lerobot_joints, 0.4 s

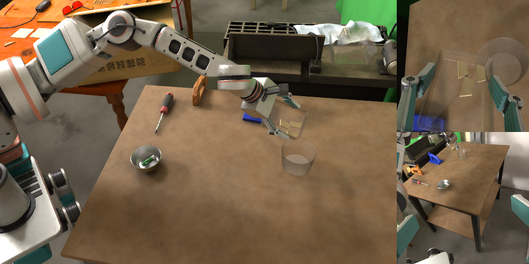R joints 104 39 -22 125 -99 101 -11, 389 -96 1274, 23 86 -46, 97 -24 5, 144. L joints -23 124 5 59 -100 62 -1, 601 899 976, 21 61 -77, 43 -76 -48, 89. Torso joints 179. Camera 1114 321 1712, -62 33 -71, 54 84 -8
{"right_j1.pos": 104.4, "right_j2.pos": 39.3, "right_j3.pos": -21.7, "right_j4.pos": 124.7, "right_j5.pos": -99.2, "right_j6.pos": 101.0, "right_j7.pos": -10.7, "right_grip.pos": 100, "left_j1.pos": -22.8, "left_j2.pos": 124.2, "left_j3.pos": 4.6, "left_j4.pos": 59.4, "left_j5.pos": -99.9, "left_j6.pos": 61.6, "left_j7.pos": -1.4, "left_grip.pos": 62, "t1.pos": 178.8}

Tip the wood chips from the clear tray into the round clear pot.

{"right_j1.pos": 104.4, "right_j2.pos": 39.3, "right_j3.pos": -21.7, "right_j4.pos": 124.7, "right_j5.pos": -99.2, "right_j6.pos": 101.0, "right_j7.pos": -10.7, "right_grip.pos": 100, "left_j1.pos": -31.2, "left_j2.pos": 127.3, "left_j3.pos": 7.8, "left_j4.pos": 50.1, "left_j5.pos": -94.6, "left_j6.pos": 62.6, "left_j7.pos": -27.5, "left_grip.pos": 59, "t1.pos": 178.8}
